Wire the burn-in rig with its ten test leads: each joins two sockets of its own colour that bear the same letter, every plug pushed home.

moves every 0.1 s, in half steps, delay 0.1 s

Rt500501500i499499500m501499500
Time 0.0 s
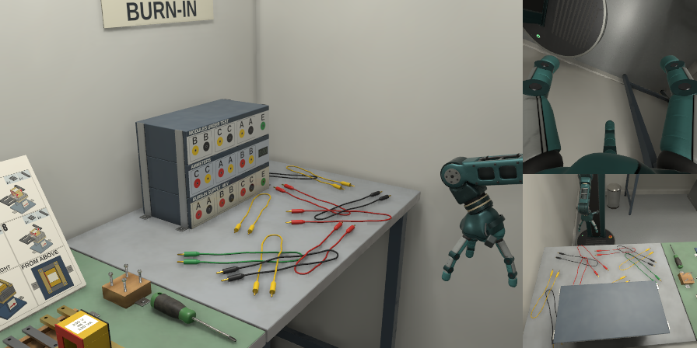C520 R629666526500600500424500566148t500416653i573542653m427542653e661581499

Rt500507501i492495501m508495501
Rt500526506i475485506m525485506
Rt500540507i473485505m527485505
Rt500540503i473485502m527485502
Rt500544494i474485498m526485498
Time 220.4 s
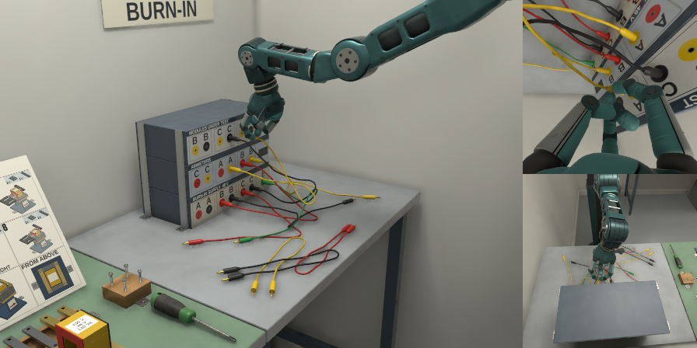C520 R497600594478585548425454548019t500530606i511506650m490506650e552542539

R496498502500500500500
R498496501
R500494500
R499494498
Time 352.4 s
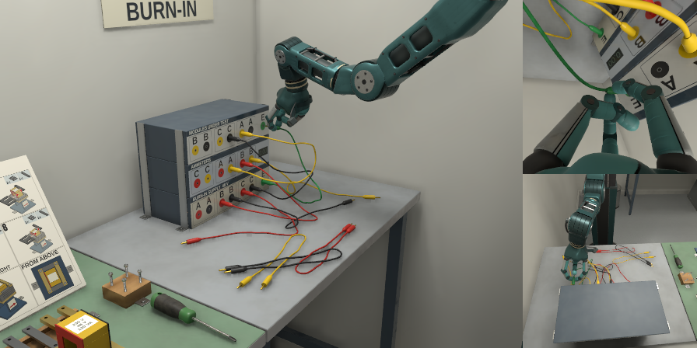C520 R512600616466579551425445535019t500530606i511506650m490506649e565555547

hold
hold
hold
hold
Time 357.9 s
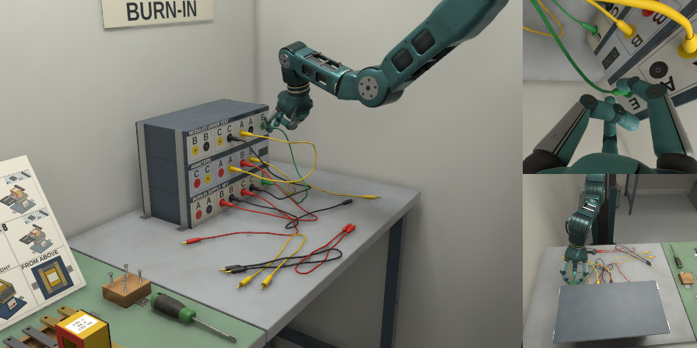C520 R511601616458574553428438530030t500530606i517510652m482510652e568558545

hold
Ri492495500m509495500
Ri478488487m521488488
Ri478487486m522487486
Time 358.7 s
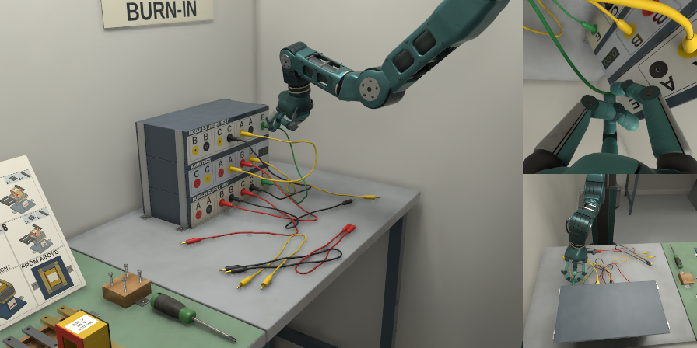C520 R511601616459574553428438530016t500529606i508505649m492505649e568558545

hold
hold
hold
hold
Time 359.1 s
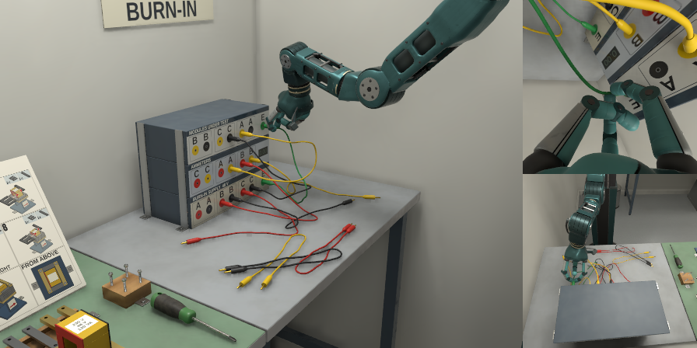C520 R511601616459574553428438530016t500530606i508505649m492505649e568558545

R492498506
R482496513
R478494513
R477494516
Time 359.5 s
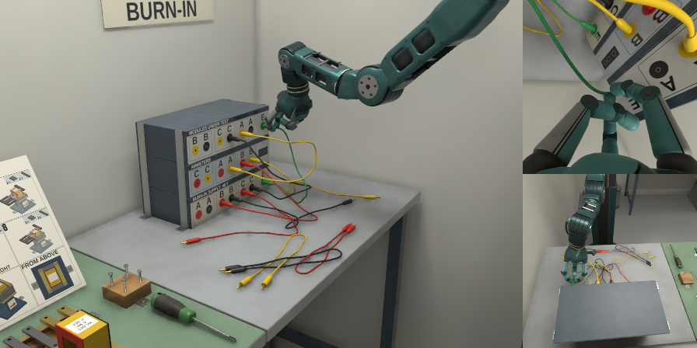C520 R511601617459574553427438531016t500530606i508505649m492505649e567557546

R479494515
R479494515
hold
hold
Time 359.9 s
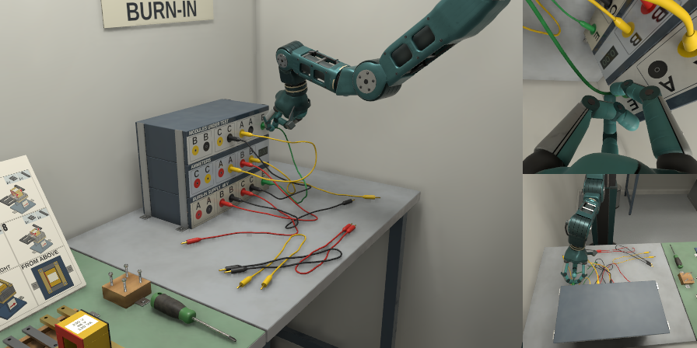C520 R510601618460575552427439531016t500530606i508505649m492505648e566555547

hold
R486494512
R492496506
R496498504
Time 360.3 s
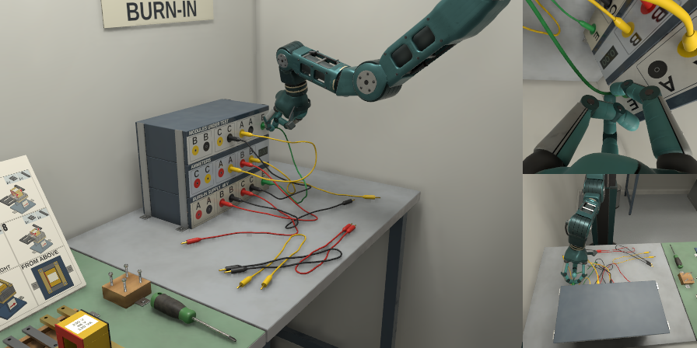C520 R510601617460575553427439531016t500530606i508505649m492505648e566555547

R498498501
R500498500
hold
hold
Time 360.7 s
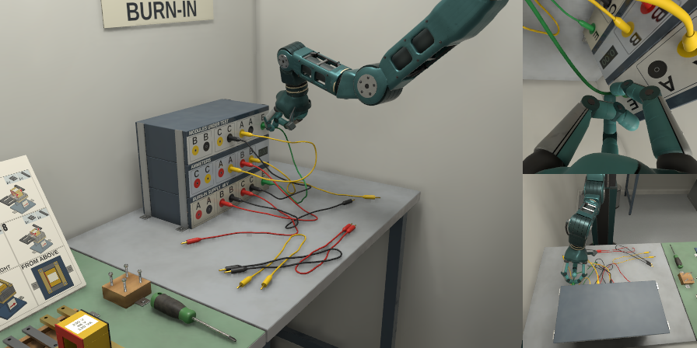C520 R510601617459574553428438530016t500529606i508505649m492505648e567557546

Ri496498496m504498496
Ri511506499m489506499
Rm489506498
Ri511506498m489506498
Ri507504501m494504502
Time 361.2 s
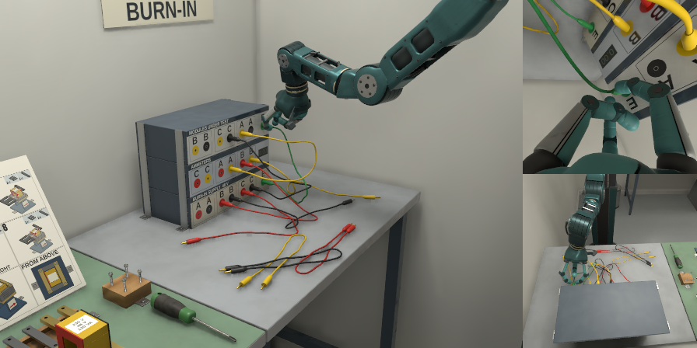C520 R510601618459574553428438530029t500530606i516510647m483510646e567557546

Ri501501504m499500505
Ri497498504m503498504
Ri496498503m503498503
hold
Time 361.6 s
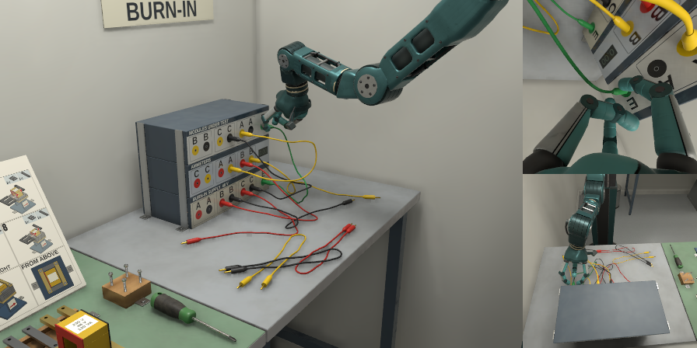C520 R510601618459574553428438530032t500530606i519511651m481511651e567557546

Ri499499501
Rm501499501
hold
R501496497
R513478485504500504500
R521460465510498511500
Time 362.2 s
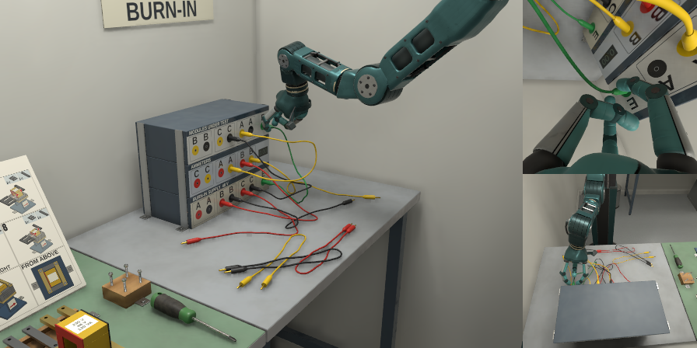C520 R510601617459574553428438530030t500530606i517510652m483510653e567557546

R512464440511494513500
R497480419508490512500
R485500407504486509500
R478516402502484508500
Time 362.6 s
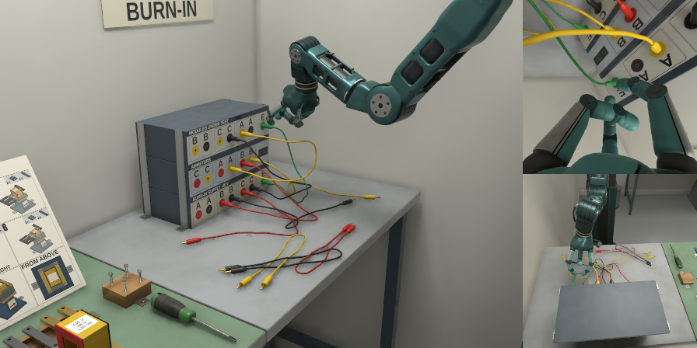C520 R512593605450566556432430523030t500530606i517510652m483510653e574567536

R476522403499482507500
R478522402498480505500
R478520402496478504500
R479518401494476501500
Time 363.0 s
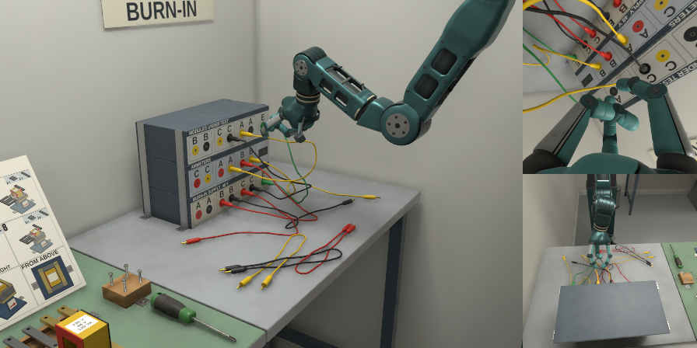C520 R507597583440563549433427514029t500529606i517510652m483510653e579575523

R478520402493476499500
R476522403493476499500
R477520404491476500500
R478520403491474500500
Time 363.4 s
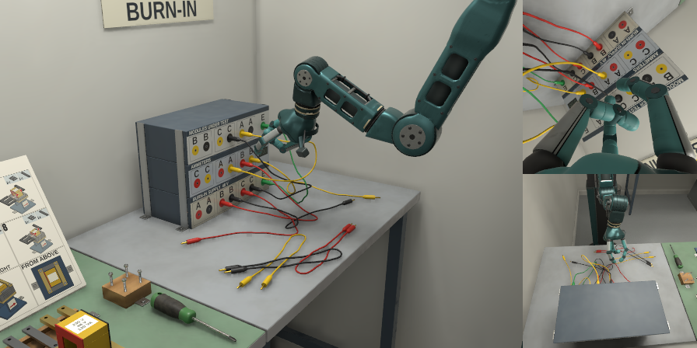C520 R502602561433565535432427505030t500530606i517510652m483510653e583578515

R478518403493474499500
R478518402493474499500
R476520403493474499500
R476520403492474497500
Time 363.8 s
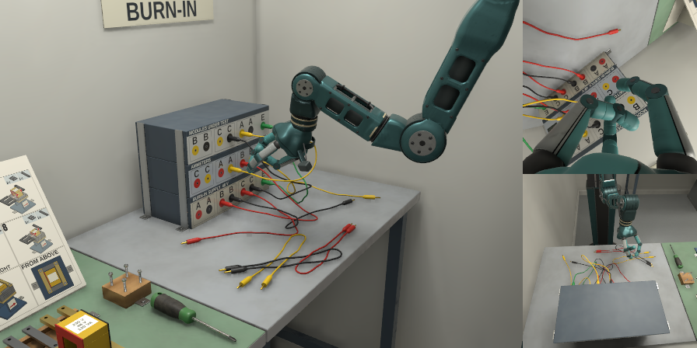C520 R497606539428567518431427496029t500530606i517510652m483510653e585579510

R476522403491476496500
R476528407492478493500
R478544417491478491500
R482562428493478490500
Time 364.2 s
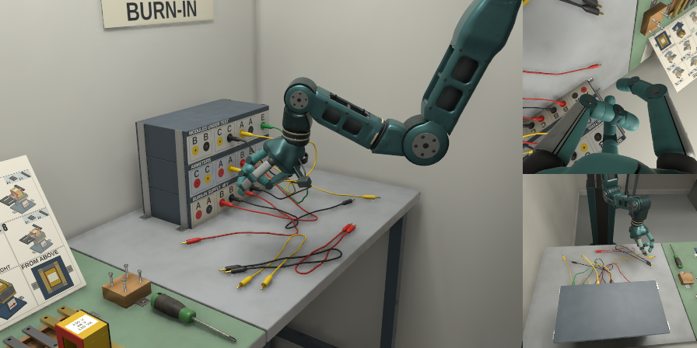C520 R491611517429570501430429488029t500530606i517510652m483510653e582579506

R487582453494480487500
R493594477496484487500
R498592492497486486500
R500580500497488486500
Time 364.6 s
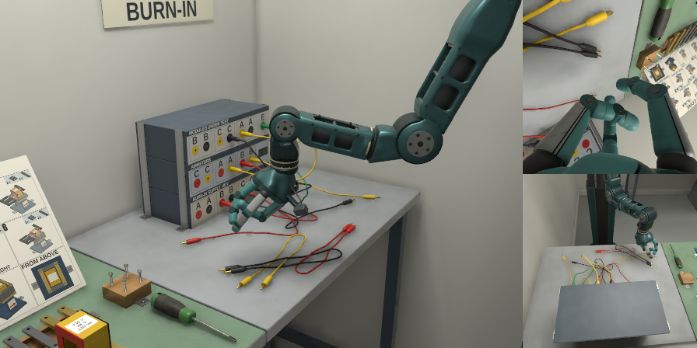C520 R489629506436576488426435480030t500530606i517510652m483510653e578577504

R499560503497494490500
R501544502499498494500
R503524501500498496500
hold
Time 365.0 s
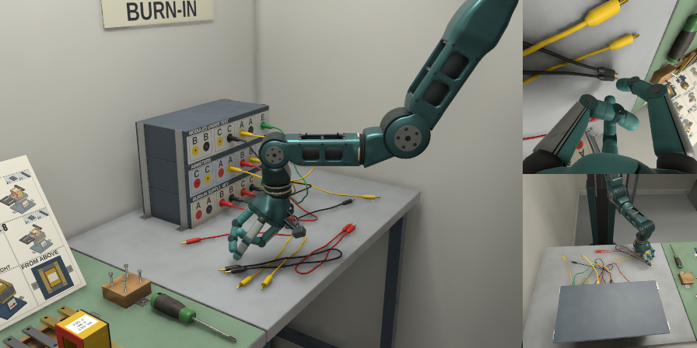C520 R489643505443581483423441477029t500529606i517510652m483510653e573574505

hold
hold
R500500500
R512506510
R536516527
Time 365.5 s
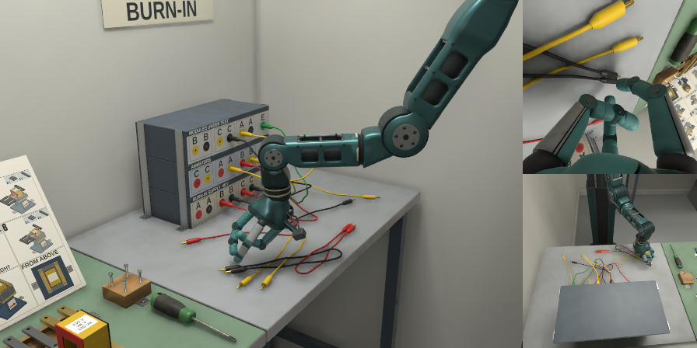C520 R489644505444581482422441476030t500530606i517510652m483510653e572574505

R545524531
R532526520
R515520508
R503512501
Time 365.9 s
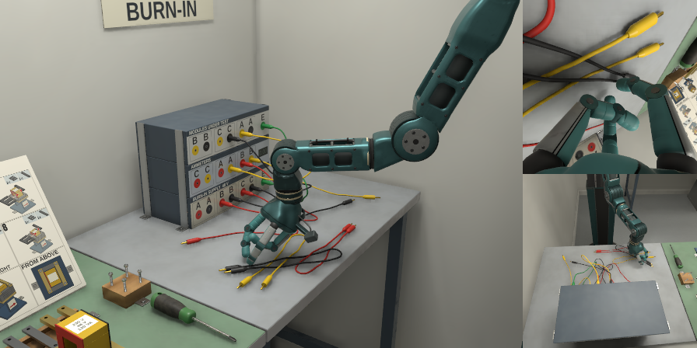C520 R496649511444581482423441476029t500530606i517510652m483510653e578577507

R500506496
R499502489
R500500482
R499500480
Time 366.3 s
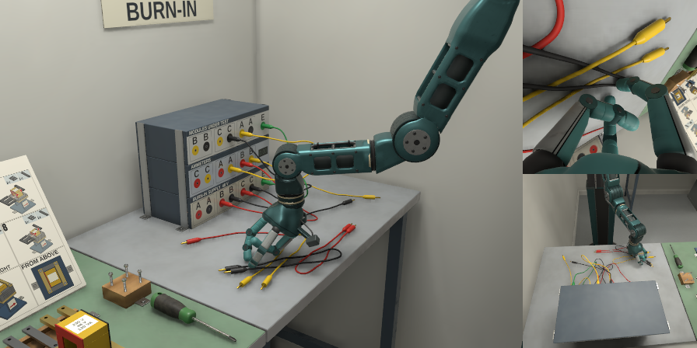C520 R497650510444581482422441476029t500530606i517510652m483510653e579577506

R495500485
R486500489
R479500493
R478500496
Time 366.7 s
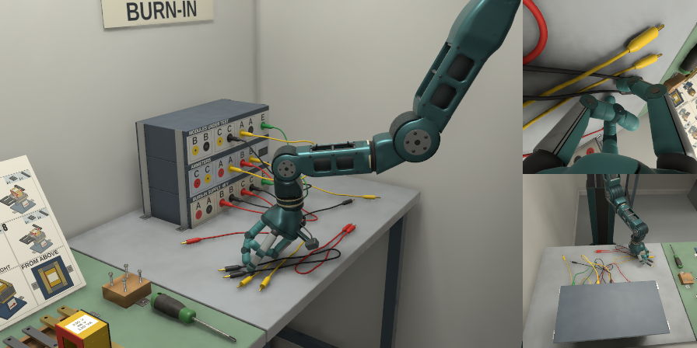C520 R495650506444581483422441476029t500530606i517510652m483510653e577577505

R480500496
R481498498
R484500499
R484500499
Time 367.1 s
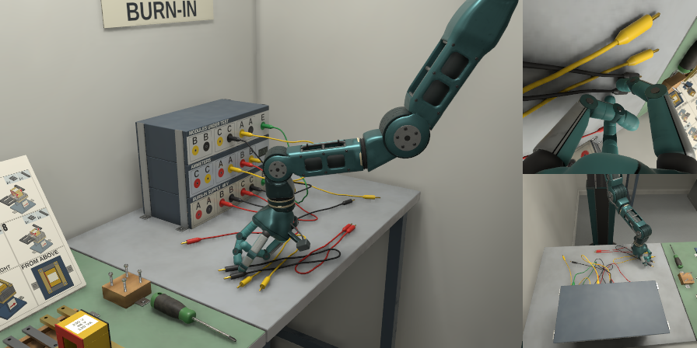C520 R491650505444581482422441476029t500530606i517510652m483510653e572574505

R488500499
hold
hold
hold
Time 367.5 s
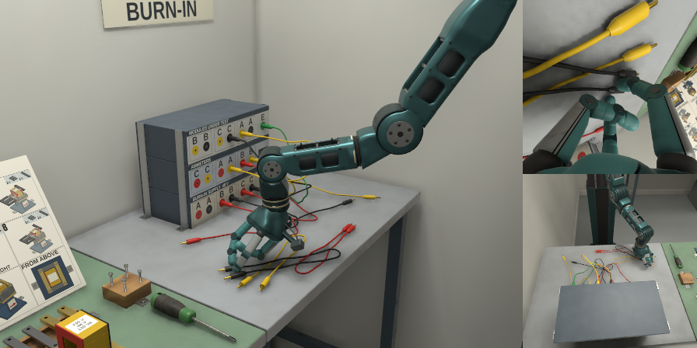C520 R488650505444581482422441476029t500530606i517510652m483510653e569573506

hold
R501500497500502500500
R500502496500506500500
hold
hold
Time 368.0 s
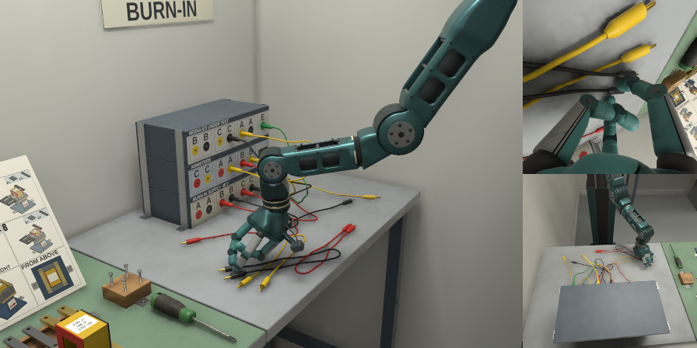C520 R488650505444581484422441478029t500530606i517510652m483510653e569573505

hold
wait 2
R500500500
R498498501
hold
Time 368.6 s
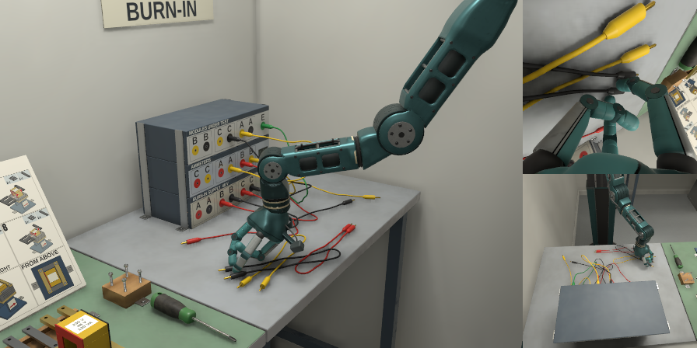C520 R488650505444581484422441478029t500529606i517510652m483510653e569573505

hold
hold
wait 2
R502500499
hold
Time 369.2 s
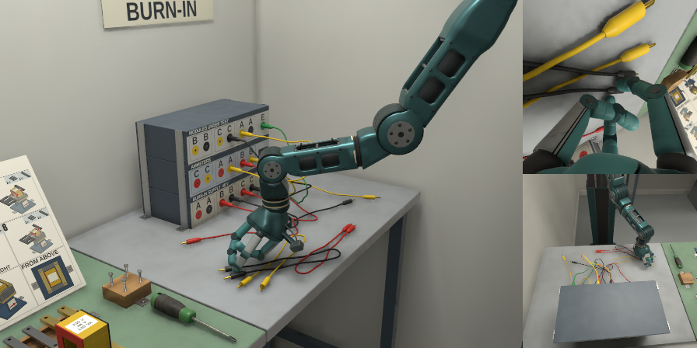C520 R488650505444581484422441478029t500529606i517510652m483510653e569573505

hold
hold
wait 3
Ri482490493m519489492
Ri478487486m522487486
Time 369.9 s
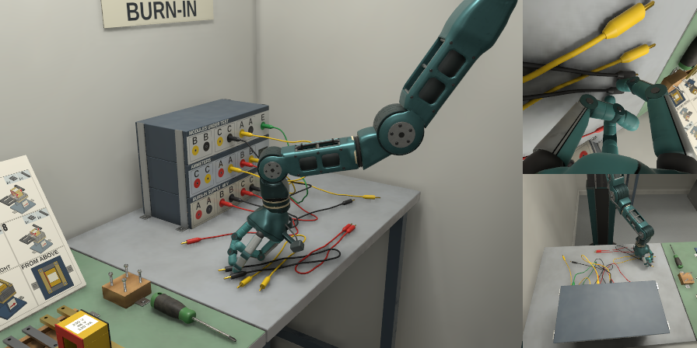C520 R488650505444581484422441478029t500529606i517510652m483510653e569573505

Ri479488485m521488485
Ri479488484m521488484
hold
hold
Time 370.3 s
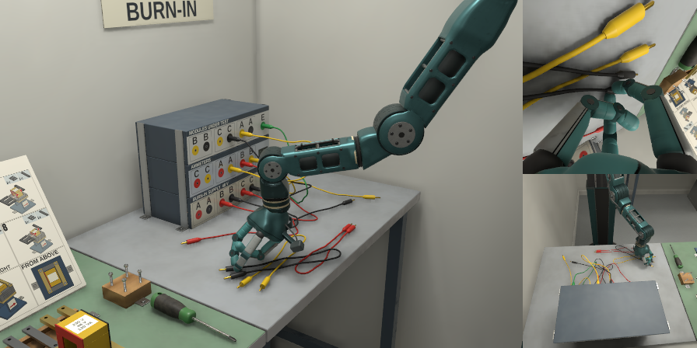C520 R488650505444581484422441478019t500529606i511506650m490506650e569573505

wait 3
R500492500
R500484500
R500478500
R501472502499500503500
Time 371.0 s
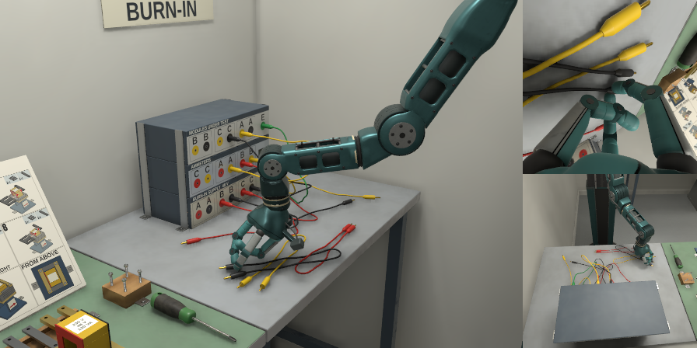C520 R488649505444581484422441478019t500530606i511506650m490506650e570573505

R502468504496498518500
R504466504490498534500
R511454508488502544500
R517442512488506547500
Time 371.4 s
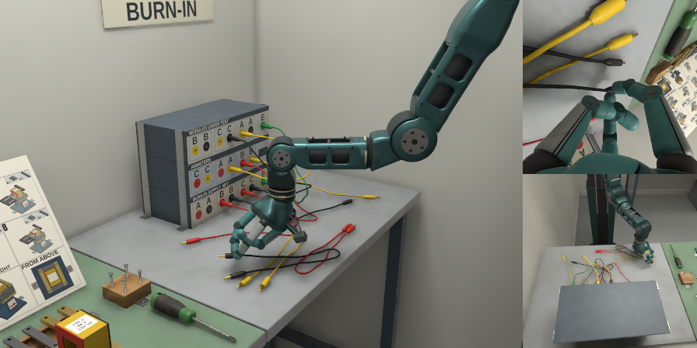C520 R488642505434573481430431480019t500530606i511506650m490506650e579577505

R522438513488508548500
R526440516488510548500
R525438523490514543500
R523436529494518537500
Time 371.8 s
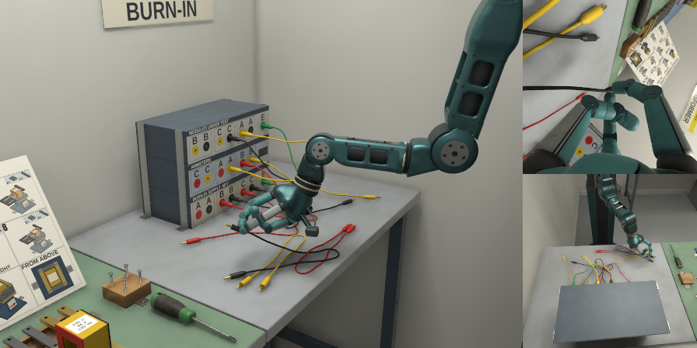C520 R492628508412543480458410490019t500530606i511506650m490506650e600583504

R522436534496524533500
R520438539497528530500
R520440544499532525500
R521444546499536521500
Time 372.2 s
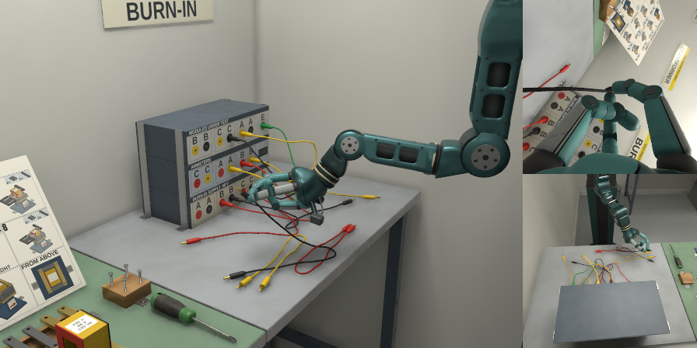C520 R497613516402519495481402499019t500529606i511506650m490506650e614584501

R521448550501538515500
R521452555502540508500
R518456558502544504500
R514460563501548502500
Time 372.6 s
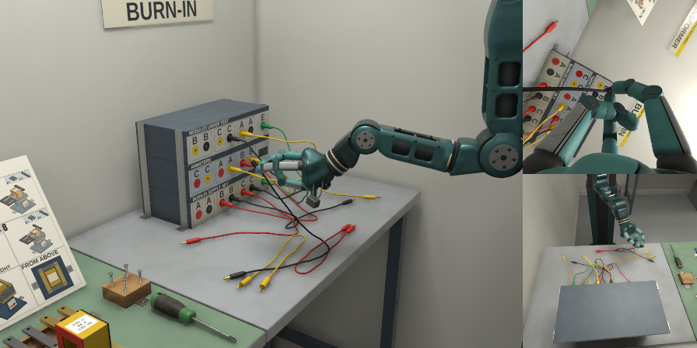C520 R502601528403508523492400502019t500530606i511506650m490506650e620583499

R510466564500550500500
R508470565499550498500
R507472568500548500500
R505474572498546501500
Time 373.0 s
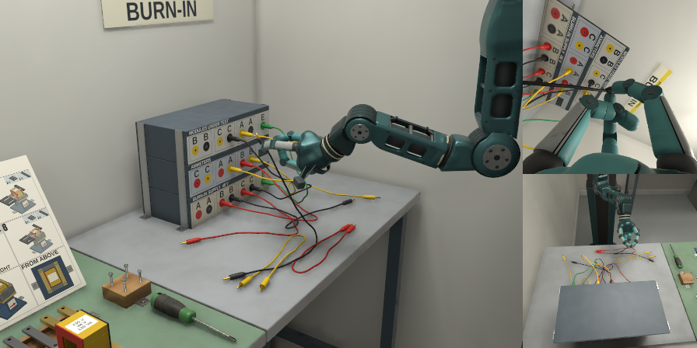C520 R505593543418508556493400504019t500530606i511506650m490506650e615584501

R506476575497540499500
R507480577499534498500
R507482577499526498500
R508484579497520499500
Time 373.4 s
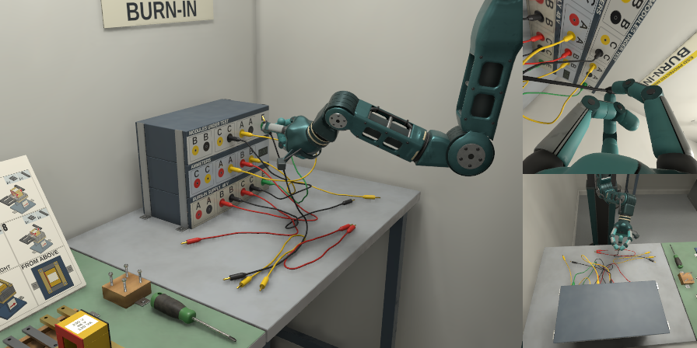C520 R506588558436509576494400507019t500529606i511506650m490506650e604583503

R509484580495518498500
R508486579493516499500
R507488577493514499500
R506488575493512499500
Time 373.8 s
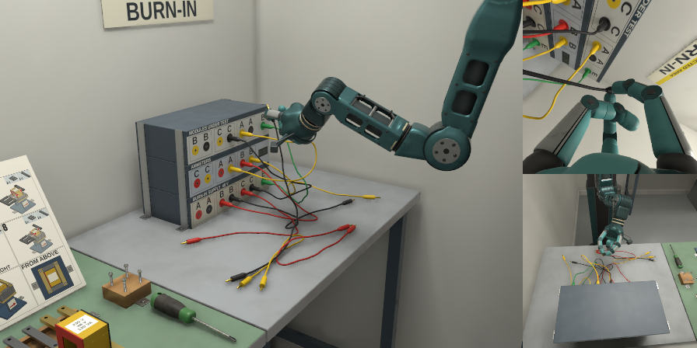C520 R509585576449512585495401510019t500530606i511506650m490506650e595582508

R505486578491512500500
R504486579489510501500
R499488570481506498500
R495496556474500497500
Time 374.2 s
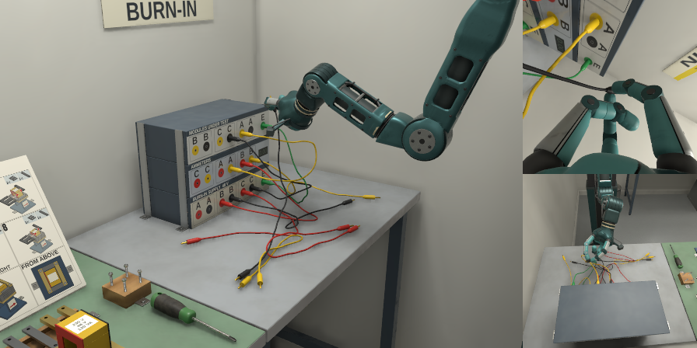C520 R510582593457517589496402517019t500529606i511506650m490506650e587579516

R495512534470488493500
R495528512466474490500
R496534500465466488500
R496536497469464487500
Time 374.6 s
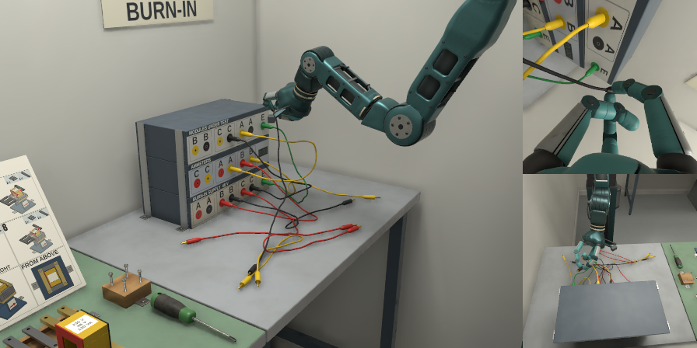C520 R509585603451539578489408539019t500530606i511506650m490506650e581574526

R496536500470466486500
R495534503470466484500
R491532504469466482500
R489528505468466480500
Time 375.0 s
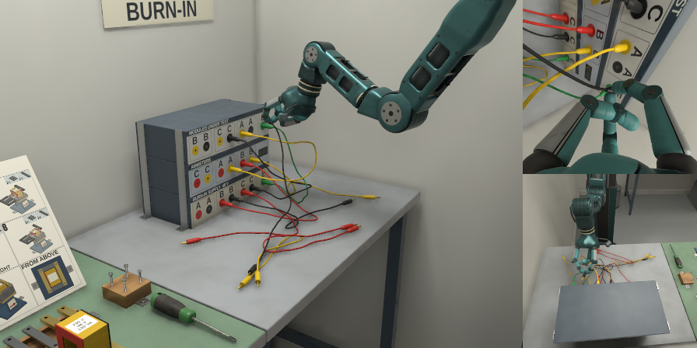C520 R507593602439561552467422553019t500530606i511506650m490506650e578569537

R485524510471468479500
R481520516477472476500
R487512511485482483500
hold
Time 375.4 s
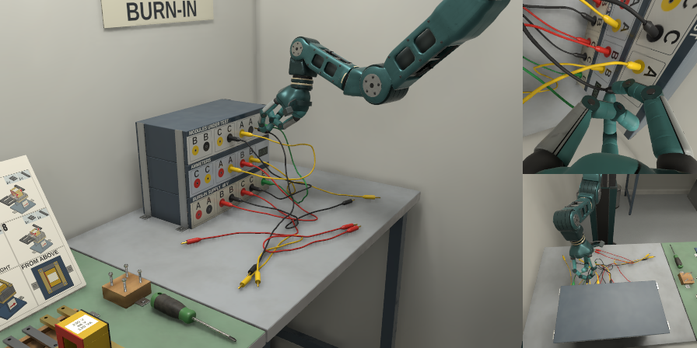C520 R504599603441578522443441557019t500530606i511506650m490506650e570555551

hold
hold
hold
R500502500
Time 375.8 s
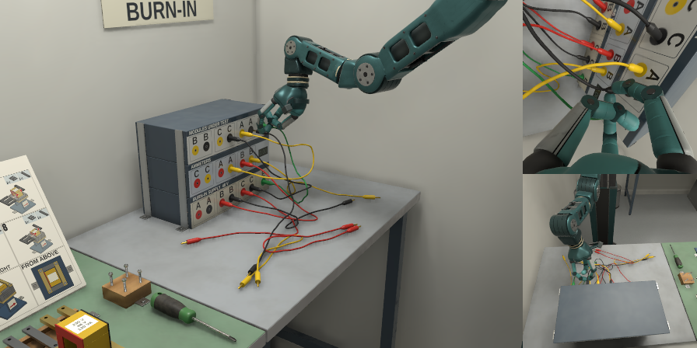C520 R504600604443580518439444557019t500530606i511506650m490506650e568552553

hold
hold
R498500501499500498500
R497498499498498496500
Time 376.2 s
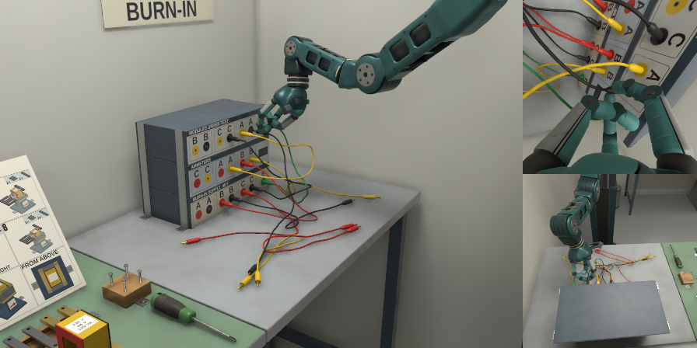C520 R504600604443580519439444557019t500529606i511506650m490506650e568552553

R496498500498498496500
R496498502499500498500
hold
hold
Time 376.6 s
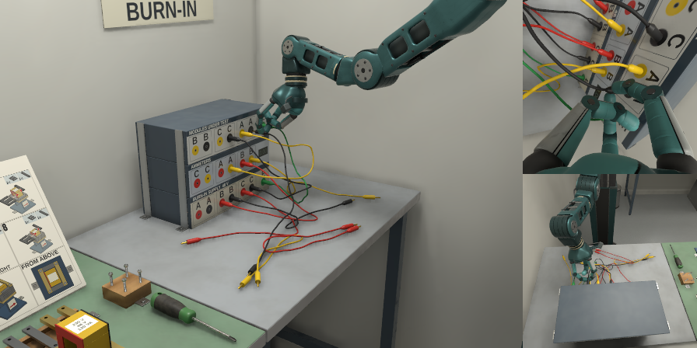C520 R503600604445582517438446557019t500530606i511506650m490506650e567550554

R500500500
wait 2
R500498500
R498498501499500498500
hold
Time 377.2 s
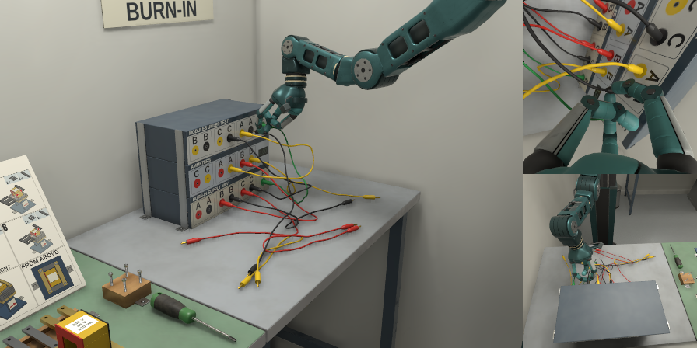C520 R503600604445582517438446557019t500529606i511506650m490506650e567549554

hold
hold
R499498503
R497496504
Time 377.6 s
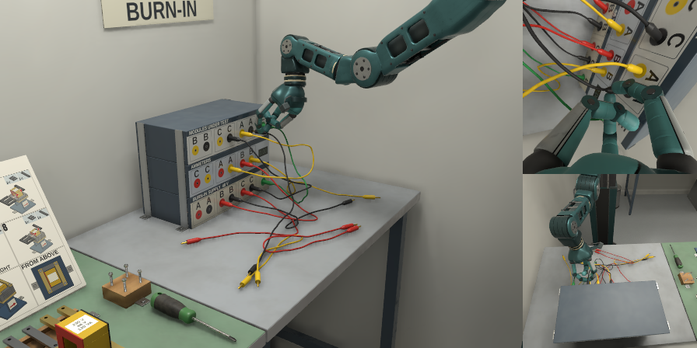C520 R503600604446582517438447557019t500530606i511506650m490506650e566549554

hold
R498500501
R498500501
R496500502
